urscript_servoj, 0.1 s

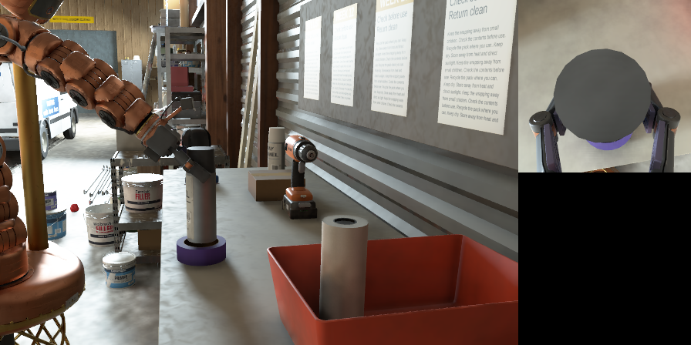R joints -20 -3 -1 31 46 7 126, 508 239 190, 61 46 -64, 61 -80 0, 63. Torso joints 643. Camera 1208 -566 401, -56 81 -19, 82 57 1
servoj([-0.3431, -0.0449, -0.0145, 0.5417, 0.8025, 0.1203, 2.1917])
rq_move(88)
set_torso([0.643])

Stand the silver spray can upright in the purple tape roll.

servoj([-0.3555, -0.0413, 0.0114, 0.5533, 0.7935, 0.0985, 2.1631])
rq_move(113)
